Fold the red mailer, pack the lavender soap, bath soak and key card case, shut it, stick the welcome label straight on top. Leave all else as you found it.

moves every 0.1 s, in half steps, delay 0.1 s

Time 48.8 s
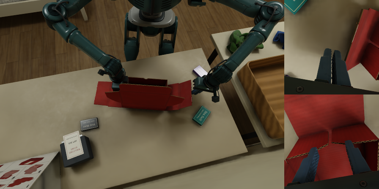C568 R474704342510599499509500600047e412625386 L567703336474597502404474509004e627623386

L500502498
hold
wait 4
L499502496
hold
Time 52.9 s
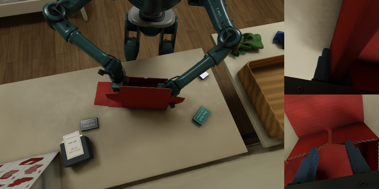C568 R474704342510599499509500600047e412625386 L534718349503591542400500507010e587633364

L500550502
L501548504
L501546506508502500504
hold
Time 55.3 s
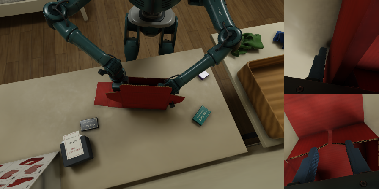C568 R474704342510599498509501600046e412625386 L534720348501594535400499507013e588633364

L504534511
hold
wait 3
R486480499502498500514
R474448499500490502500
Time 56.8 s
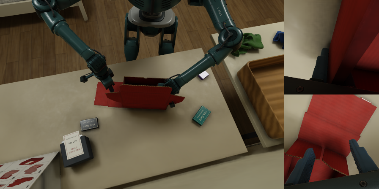C568 R453697343505600500433504574060e400622396 L534720348501594534400498507013e588633364

R447534498496428501500
R451548498496428499500
R455566499496428497500
R464576499496434497500
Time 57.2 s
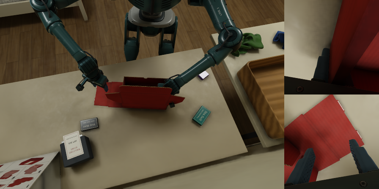C568 R442704343505600499405505531060e396627401 L534720348502594535400499508010e588633364

R478578498498458498500e502528498 L504528511519502498497
R490572498500484500500
R498558498
R498538498
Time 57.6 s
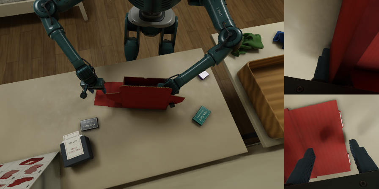C568 R438719343507600499400507506060e397633400 L534720348502594535400500507009e588633364

R499518496
hold
hold
R507506495
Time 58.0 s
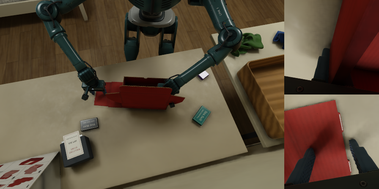C568 R438722343506600499400506506060e398633399 L534720348502594535400500507009e587633364

R516504493500498498500
R520504492
R518504493
R511498496
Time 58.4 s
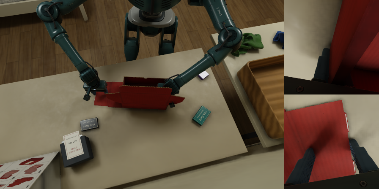C568 R440722343505600499400505505061e399633398 L534720348502594535400500507009e587633364

R511486494
R517468495
R524454495
R534448493
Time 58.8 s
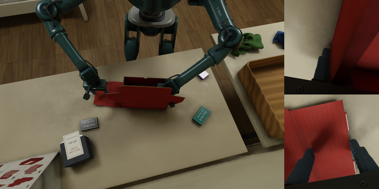C568 R441716343505600499400505506062e398631398 L534720348502594535400500507009e588633364

R544448493
R555454493
R550462494499500494460
R496480501501508484460
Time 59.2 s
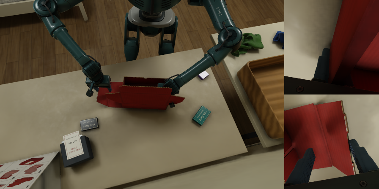C568 R450705342506600499400506505058e400627397 L534720348502594535400500507009e588633364

R439494510501514474460e449504561
R408512510502516470460e444512574
R407522504502518468460e456518567
R426542502505520466500
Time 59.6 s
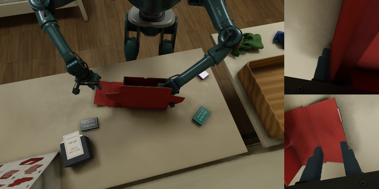C568 R434706344526596498405526516022e390629410 L534720348502594535400500507009e588633364

R449558500505518466500
R476566499504512470500
R497562495501504474500
R522536494499500484500
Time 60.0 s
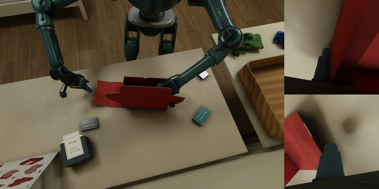C568 R428718344548588498415547525000e389638412 L534720348502594535400500507009e588633364

R538504495499500496500
R548456493498494512500
R546422493495488524518
R550410494496482532500
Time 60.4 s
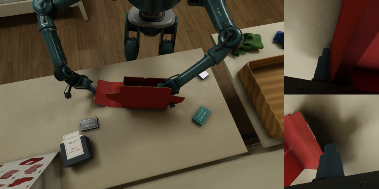C568 R435713344545589497413544522000e389637412 L534720348502594535400500507009e588633364

R552418494495480534536e514444470
R573424492495480524500e527448458
R594430490497484514537
R608452489499490514500
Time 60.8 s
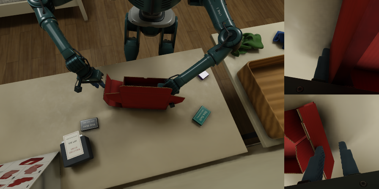C568 R451694343526597498404526507035e394624404 L534720348502594535400500507009e588633364

R610478490502496521537
R598504491504500523500
R579522491502500523527
R553534492502500523500
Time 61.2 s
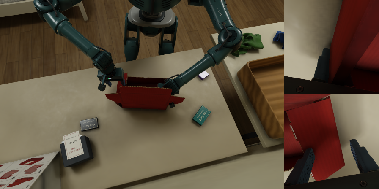C568 R471692342510599499401510506071e409620389 L534720348502594535400500507009e587633364

R532542494504500521500
R524548501512500513500e551510467
R523552507520498504496e544526472
R513552515524498501500e530536482
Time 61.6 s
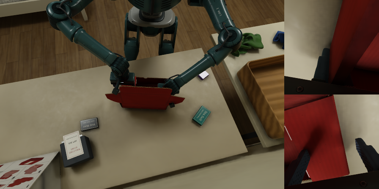C568 R477700342500600504400500506080e418621383 L534720348502594535400500507009e588633364

R502552521525500499480e518536489
R496550522525500499500
R494544521525500499463
R490538520525500499500
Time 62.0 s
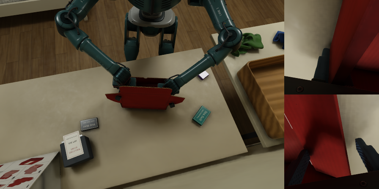C568 R478710348501597524400500506077e423630380 L534720348502594535400500507009e588633364

R488530520525500499460
R484522519522500500460
R487512516518500500460
R490504508514500501462
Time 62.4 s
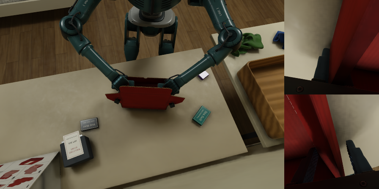C568 R476715352503592538400500506042e425635380 L534720348502594535400500508009e588633364

R491504504
R489504502504498501500
hold
hold
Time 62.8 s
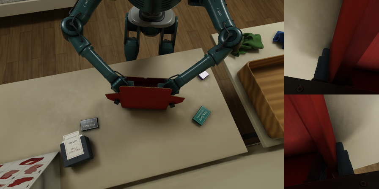C568 R475715353503591541400501505015e425636380 L534720348502594535400500507009e588633364

hold
hold
hold
hold
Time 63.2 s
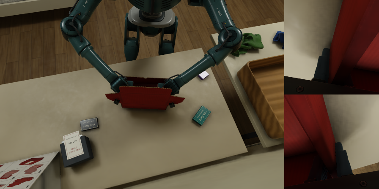C568 R475715353503591541400501505014e425636380 L534720348502594535400500508009e588633364

hold
hold
hold
R496510497502502502493
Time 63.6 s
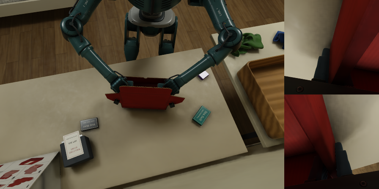C568 R475715353503591541400501505014e425636380 L534720348502594535400500508009e588633364

R496518497
R496520497
R498522498
R498524498
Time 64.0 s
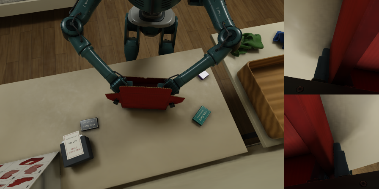C568 R474715353502591542400500506009e425636380 L534720348502594535400500508009e587633364

R498526498
R498534498
R498542498
R498546500
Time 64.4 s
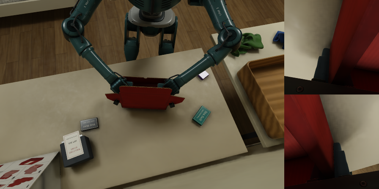C568 R474717353502591542400500505009e426637380 L534720348502594535400500508009e587633364

R498550500
R498548502502500500500
R498544502506500501504
R497540505
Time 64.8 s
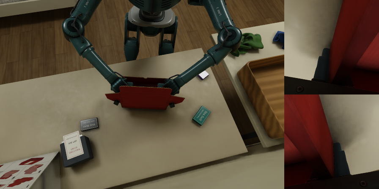C568 R474719352502592538400500505011e425638380 L534720348502594535400500508009e587633364

R497540505
hold
hold
hold
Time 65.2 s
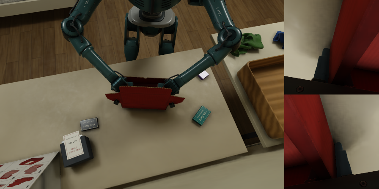C568 R474720351502594534400501506013e424638380 L534720348502594535400500508009e587633364

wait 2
R498526512520500502522 L503526515519500498526
R500518512 L505518517519496498500
R500496510 L505498515
R500470510514500501500 L505472515513500496500
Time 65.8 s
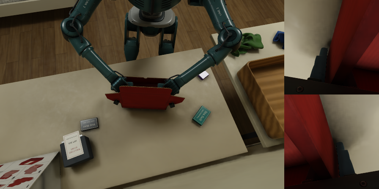C568 R474719352502593536400500506028e424637380 L534720348501593537400499506025e588633364

R503434507498500500500e481454504 L504438509496500499500e522450502
R500400500477500502540 L504404503477498502540
R489384492461498502540 L513388507465498501540
R472388476453496501540 L526388513461496502539
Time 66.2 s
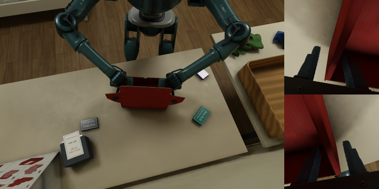C568 R474704352501596527400499506049e416624383 L535705350502596528400500505049e596619367

R438418453451494498540 L561414533471486500500
R409458435455492499540 L593452553488474498500e605458566
R387484432460492498539 L614480562495460497500e614480582
R380496439464492499500 L616494562493448496500e619504597
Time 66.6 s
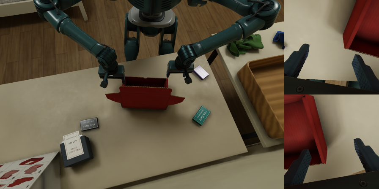C568 R459688341501600493400501501085e401617396 L549689359500599511400501492083e618608381

R381516441461492500500 L615502566491438496500e620538614
R389534433457490500500 L616510564489438496500e609558628
R413560425455490499500 L605538558493450496500e585572625
R432582421453490499500 L595564554495462497500e564576619
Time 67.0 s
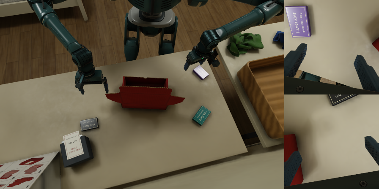C568 R438691330503595468400502495110e393620406 L570689371498600503410500456083e636615400

R453584427457490500500 L581574545497474495500e540556598
R465572440464492499500 L566568536499482496500e523532578
R482544466478496500500 L537542520e510516543
R495518487
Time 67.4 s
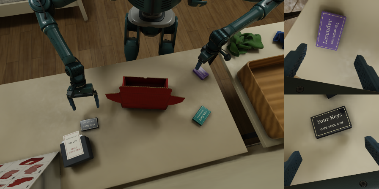C568 R425708313507580440401500488110e392632407 L588703381500600500422500437083e646627424

R501502496498500500500 L500502500
R502502500
hold
hold
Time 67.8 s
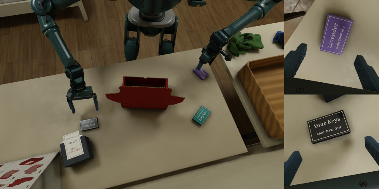C568 R425709313508579439401500487110e392632407 L588704381500600500422500437083e646627423

hold
R502500500 L502500502
hold
R502500500
hold
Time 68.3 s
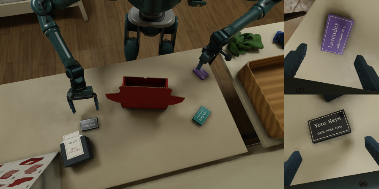C568 R426709313507579439401500487110e392632407 L589704382500600500422500437083e646627424

hold
L502534492500502500500
L503566484
Re502500500 L504576482500504500500e489512461
L505566487e491520474
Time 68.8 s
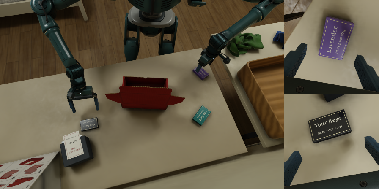C568 R426709313507579439401500487110e392632407 L589711380500600500422501438083e645627419

L504552493
L504536493
L503520495
hold
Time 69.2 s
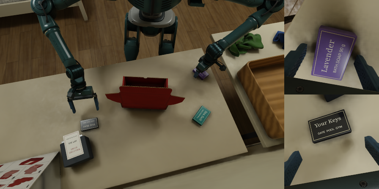C568 R426709313507579439401500487110e392632407 L590722378500600500421500439083e644631414

hold
L500502500500500500462
hold
hold
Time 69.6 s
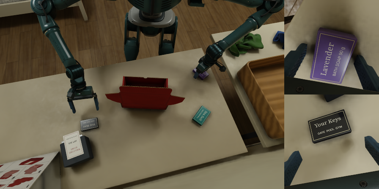C568 R426709313507579439401500487110e392632407 L590723377500600500421500439077e644631414

hold
hold
hold
hold
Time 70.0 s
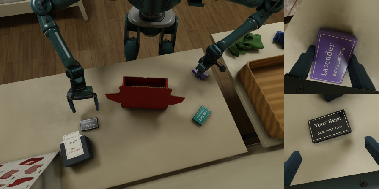C568 R426709313507579439401500487110e392632407 L590723377500600500421500439054e644631414

hold
L497458495
L490416488500502500500
L465394473500510500500
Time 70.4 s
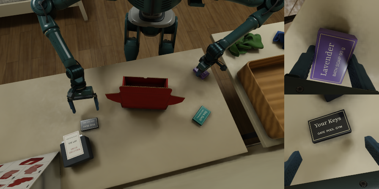C568 R426709313507579439401500487110e392632407 L590717377500600500421500439054e644630415

L438396463500518500500
L413410454500528500500e462470413
L398426451500532500500e446462391
L386448450500532500500
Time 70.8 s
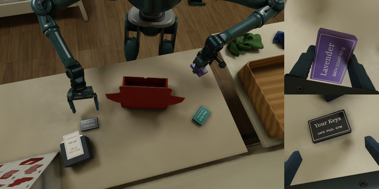C568 R426709313507579439401500488110e392632407 L573695367500600500411500455054e637623400

L379470453500528500500
L370490456500526502500
L369502459500524502500e387496404
L369508459500524502500e382500417
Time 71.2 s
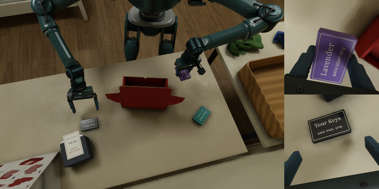C568 R426709313507579439401500488110e392632407 L546692358501600500404501473054e616621377

L372510458500522502500e383502434
L370510458500522502500
L367510459500522502500
L369510459500522502500
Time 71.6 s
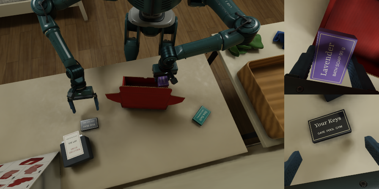C568 R426709313507579439401500487110e392632407 L522693350501600501401501487054e596621366

L372510458498522502500
L387510463498520502500
L406508469498518502500
L447506481
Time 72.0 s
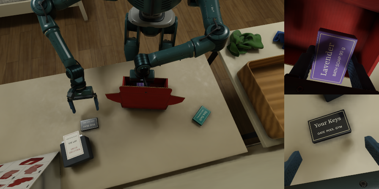C568 R426709313507579439401500488110e392632407 L495696341501600501400501505054e564626362

L484502491
hold
hold
hold
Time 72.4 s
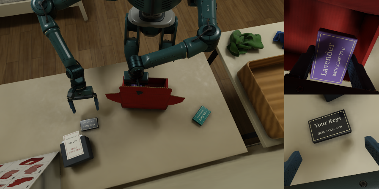C568 R426709313507579439401500487110e392632407 L492696340500600500400500506054e562627362

hold
L500546498
L501594496
L498610498
L498594498
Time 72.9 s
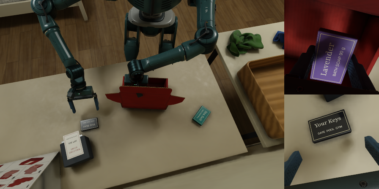C568 R426709313507579439401500487110e392632407 L493706340500600500400500505054e561632362

L500572498
L500548498500500500515
L500524500
hold
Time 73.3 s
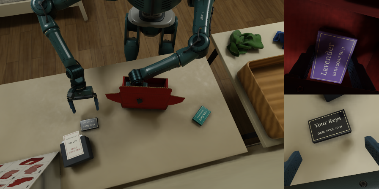C568 R426709313507579439401500487110e392632407 L492722339500600500400500506064e558642364

L500504500
hold
L500498500
L500486500
L500450502
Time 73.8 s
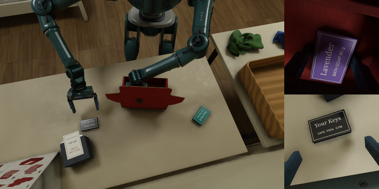C568 R426709313507579439401500487110e392632407 L492722339500600500400500506069e558641364

L504412503500500500517
L516386503
L536384503500494500500
Re500498500 L575410505500476500500e583436494
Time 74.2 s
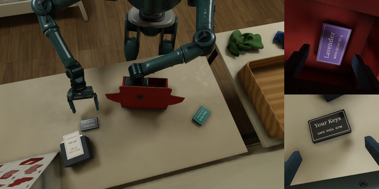C568 R426709313508579439401500487110e392632407 L494706340500600500400500506079e562633362

L611446506500458500500
L632472504502452500500
L638484503502452498500
L638486503502454498500
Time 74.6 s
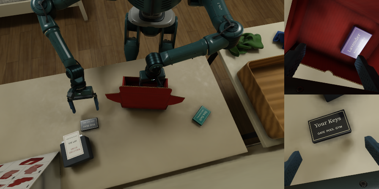C568 R426709313508579439401500487110e392632407 L518691341499600499403499477086e591622365

L636486501500452498500
L632490492500448498500
L622494484502444498500e586490550
L609496475502438498500
